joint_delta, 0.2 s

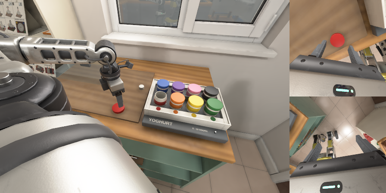R joints 150 70 -120 122 -60 102 -129, 309 -290 285, 0 0 -100, 0 -100 0, 110. L joints 81 104 -91 134 -95 82 16, 253 393 80, 0 0 -100, -24 -97 0, 70. Torso joints 391. Base. Head 46 45. Camera 96 58 446, 49 50 -71, 72 -70 0

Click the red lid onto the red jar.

R500501500501500500500500 L480498458495461453503500 B500500500
